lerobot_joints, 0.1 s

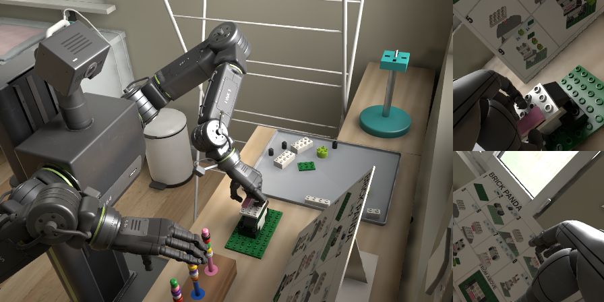R joints 147 78 -111 115 101 -61 17, 471 -281 286, 31 14 -94, 85 40 34, 81, tips 13 -10 103, 18 89 104, 3 90 105, -11 90 102, -24 88 86. L joints 125 33 -118 129 70 -66 98, 450 68 71, -1 -1 -100, -100 5 1, 17, tips 14 -20 91, 14 -62 92, 6 -36 62, -8 -34 53, -18 -33 48. Torso joints 506. Base. Camera 771 -652 854, -36 70 -61, 91 40 -8
{"right_j1.pos": 147.3, "right_j2.pos": 77.7, "right_j3.pos": -110.9, "right_j4.pos": 115.0, "right_j5.pos": 101.1, "right_j6.pos": -61.5, "right_j7.pos": 16.8, "right_grip.pos": 100, "right_thumb_x.pos": 12.5, "right_thumb_y.pos": -10.4, "right_thumb_z.pos": 103.3, "right_index_x.pos": 17.7, "right_index_y.pos": 89.0, "right_index_z.pos": 104.3, "right_middle_x.pos": 3.3, "right_middle_y.pos": 89.6, "right_middle_z.pos": 105.3, "right_ring_x.pos": -10.5, "right_ring_y.pos": 89.9, "right_ring_z.pos": 102.2, "right_little_x.pos": -23.7, "right_little_y.pos": 87.8, "right_little_z.pos": 85.8, "left_j1.pos": 125.5, "left_j2.pos": 33.2, "left_j3.pos": -118.3, "left_j4.pos": 128.9, "left_j5.pos": 69.5, "left_j6.pos": -66.3, "left_j7.pos": 98.1, "left_grip.pos": 21, "left_thumb_x.pos": 14.1, "left_thumb_y.pos": -19.8, "left_thumb_z.pos": 90.6, "left_index_x.pos": 13.5, "left_index_y.pos": -62.1, "left_index_z.pos": 92.1, "left_middle_x.pos": 5.6, "left_middle_y.pos": -36.2, "left_middle_z.pos": 61.7, "left_ring_x.pos": -8.5, "left_ring_y.pos": -34.3, "left_ring_z.pos": 53.1, "left_little_x.pos": -18.3, "left_little_y.pos": -33.0, "left_little_z.pos": 47.7, "t1.pos": 506.4, "forward.pos": 0.0, "left.pos": 0.0, "turn_left.pos": 0.0}

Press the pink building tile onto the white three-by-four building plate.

{"right_j1.pos": 147.3, "right_j2.pos": 77.8, "right_j3.pos": -110.9, "right_j4.pos": 115.1, "right_j5.pos": 101.0, "right_j6.pos": -61.5, "right_j7.pos": 16.8, "right_grip.pos": 100, "right_thumb_x.pos": 12.5, "right_thumb_y.pos": -10.3, "right_thumb_z.pos": 103.3, "right_index_x.pos": 17.8, "right_index_y.pos": 89.0, "right_index_z.pos": 104.3, "right_middle_x.pos": 3.3, "right_middle_y.pos": 89.6, "right_middle_z.pos": 105.3, "right_ring_x.pos": -10.6, "right_ring_y.pos": 89.9, "right_ring_z.pos": 102.2, "right_little_x.pos": -23.7, "right_little_y.pos": 87.8, "right_little_z.pos": 85.8, "left_j1.pos": 125.8, "left_j2.pos": 33.3, "left_j3.pos": -118.1, "left_j4.pos": 129.1, "left_j5.pos": 69.9, "left_j6.pos": -66.5, "left_j7.pos": 98.0, "left_grip.pos": 19, "left_thumb_x.pos": 14.5, "left_thumb_y.pos": -19.0, "left_thumb_z.pos": 90.7, "left_index_x.pos": 13.8, "left_index_y.pos": -59.1, "left_index_z.pos": 91.8, "left_middle_x.pos": 5.6, "left_middle_y.pos": -36.3, "left_middle_z.pos": 61.5, "left_ring_x.pos": -8.5, "left_ring_y.pos": -34.1, "left_ring_z.pos": 54.0, "left_little_x.pos": -17.8, "left_little_y.pos": -33.0, "left_little_z.pos": 48.7, "t1.pos": 506.4, "forward.pos": -0.2, "left.pos": 0.1, "turn_left.pos": 0.0}
